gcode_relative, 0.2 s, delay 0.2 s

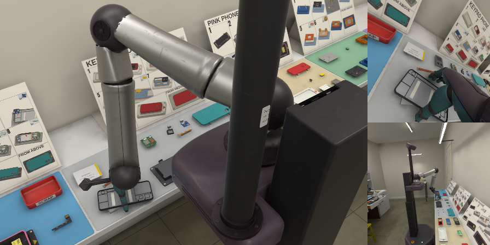R 370 216 19, 0 1 -100, 95 -31 -1, 96, tips 15 -8 124, 21 102 125, 4 102 125, -13 102 122, -28 101 104. Base. Camera -321 424 904, 64 -40 -66, -55 -84 -2

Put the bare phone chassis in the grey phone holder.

G91 G1 X0.3 Y0.0 Z-0.3 A0.0 B0.0 C0.0 S83.5
M100 (thumb) -0.4 2.2 0.3
M100 (index) -0.1 -3.1 0.3
M100 (middle) 0.0 -2.3 0.0
M100 (ring) 0.0 -2.4 0.0
